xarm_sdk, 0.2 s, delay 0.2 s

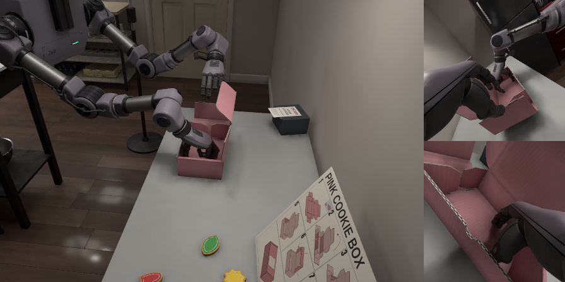R 705 -106 817, 1 0 -100, 82 58 1, 69, tips 15 3 124, 24 87 125, 5 87 125, -11 40 65, -27 38 59. L 647 89 959, 10 -36 -93, -25 89 -37, 46, tips 15 -16 124, 23 -77 126, 5 -77 125, -11 -40 66, -27 -38 59. Base. Camera 1084 -941 1506, -31 77 -56, 92 39 2
right.set_servo_cartesian([704.8, -105.6, 816.6, 179.5, 0.4, 125.3])
right.set_gripper_position(608)
right.move_thumb(15.3, 3.4, 123.9)
right.move_index(24.2, 87.4, 125.2)
right.move_middle(5.0, 86.7, 124.7)
right.move_ring(-11.3, 40.2, 65.2)
right.move_little(-27.2, 38.1, 58.6)
left.set_servo_cartesian([647.4, 88.7, 959.1, -158.0, 0.2, -164.5])
left.set_gripper_position(407)
left.move_thumb(15.0, -16.4, 124.2)
left.move_index(23.2, -77.4, 125.7)
left.move_middle(5.0, -77.3, 125.2)
left.move_ring(-11.3, -40.3, 66.1)
left.move_little(-27.1, -37.8, 59.2)
base.move(0.0, 0.0, 0.0)

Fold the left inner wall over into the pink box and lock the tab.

right.set_servo_cartesian([699.5, -105.5, 802.6, 179.3, 0.2, 125.4])
right.set_gripper_position(597)
right.move_thumb(15.3, 5.5, 124.3)
right.move_index(24.2, 88.4, 125.3)
right.move_middle(5.0, 88.4, 125.1)
right.move_ring(-11.4, 40.2, 65.3)
right.move_little(-27.2, 38.1, 58.7)
left.set_servo_cartesian([632.9, 140.8, 919.8, -150.2, -0.1, -164.5])
left.set_gripper_position(408)
left.move_thumb(14.6, -16.2, 124.7)
left.move_index(23.3, -77.7, 125.8)
left.move_middle(5.0, -77.3, 125.1)
left.move_ring(-11.4, -40.3, 66.2)
left.move_little(-27.2, -38.0, 58.7)
base.move(0.0, -0.1, 0.0)
